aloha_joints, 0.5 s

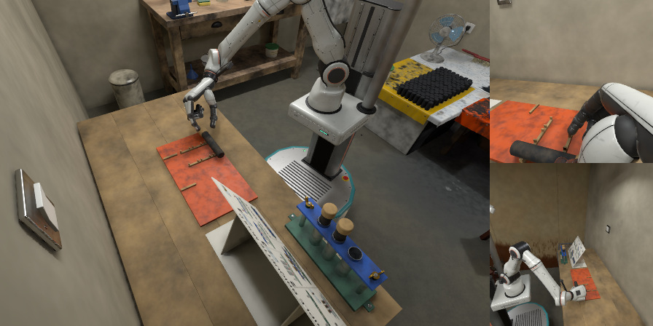R joints 45 27 112 64 65 -102, 604 -203 86, 25 60 -76, 97 -18 17, 25, tips 21 34 176, 22 99 178, 9 62 105, -14 58 93, -30 55 85. Torso joints 466. Base. Camera 1067 513 782, -47 -48 -74, -74 68 3
[0.785, 0.472, 1.954, 1.125, 1.136, -1.788, 0.18, 0.021, 0.034, 0.176, 0.022, 0.099, 0.178, 0.009, 0.062, 0.105, -0.014, 0.058, 0.093, -0.030, 0.055, 0.085, 0.466, 0.000, 0.000, 0.000]

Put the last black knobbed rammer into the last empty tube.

[0.785, 0.527, 1.950, 1.164, 1.128, -1.848, 0.18, 0.021, 0.035, 0.176, 0.022, 0.099, 0.178, 0.009, 0.062, 0.105, -0.014, 0.058, 0.093, -0.030, 0.055, 0.084, 0.466, 0.000, 0.000, 0.000]
